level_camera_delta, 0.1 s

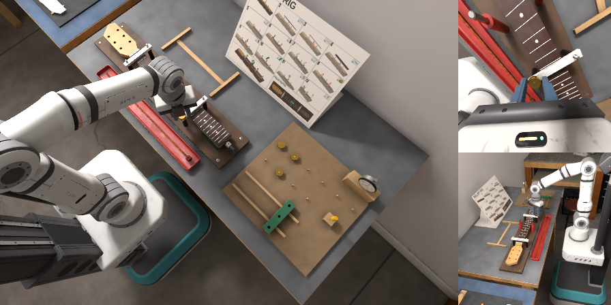R -165 802 385, 0 100 0, 96 0 27, 32. Camera 891, -2 95 31, 100 2 0

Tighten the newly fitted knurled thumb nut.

R500500500500437500500
